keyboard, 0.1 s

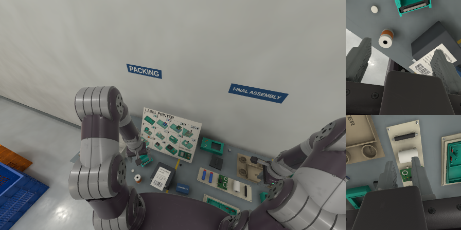R 440 684 213, 0 100 0, -40 0 -92, 26. L -185 684 334, 0 100 0, 99 0 17, 94. Base. Camera 867, 0 71 71, 100 0 0

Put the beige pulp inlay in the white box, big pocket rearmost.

B 7 -11 -2.4
